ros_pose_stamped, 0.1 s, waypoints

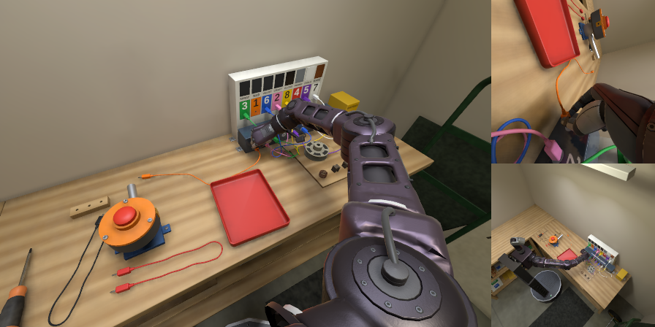R 545 -425 46, 49 -7 -87, 14 99 0, 0, tips 18 30 104, 14 49 105, 5 38 53, -8 36 47, -19 35 43. Base. Head -37 46. Camera 112 -51 546, 56 -42 -72, -60 -80 0
pose: {position: {x: 0.5451, y: -0.4255, z: 0.0461}, orientation: {x: 0.067, y: 0.965, z: -0.020, w: 0.254}}
gripper: {position: 0.0004}
thumb: {thumb_x: 0.0177, thumb_y: 0.0301, thumb_z: 0.1040}
index: {index_x: 0.0135, index_y: 0.0486, index_z: 0.1050}
middle: {middle_x: 0.0053, middle_y: 0.0376, middle_z: 0.0525}
ring: {ring_x: -0.0084, ring_y: 0.0357, ring_z: 0.0467}
little: {little_x: -0.0186, little_y: 0.0346, little_z: 0.0432}
base: {forward: 0.0000, left: 0.0000, turn_left: 0.000}
head: {pan: -0.644, tilt: 0.803}

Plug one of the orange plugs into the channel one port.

pose: {position: {x: 0.5456, y: -0.4268, z: 0.0457}, orientation: {x: 0.076, y: 0.964, z: -0.020, w: 0.255}}
gripper: {position: 0.0000}
thumb: {thumb_x: 0.0159, thumb_y: 0.0622, thumb_z: 0.0860}
index: {index_x: 0.0203, index_y: 0.0157, index_z: 0.0842}
middle: {middle_x: 0.0053, middle_y: 0.0377, middle_z: 0.0525}
ring: {ring_x: -0.0080, ring_y: 0.0346, ring_z: 0.0477}
little: {little_x: -0.0184, little_y: 0.0345, little_z: 0.0433}
base: {forward: 0.0003, left: 0.0003, turn_left: 0.000}
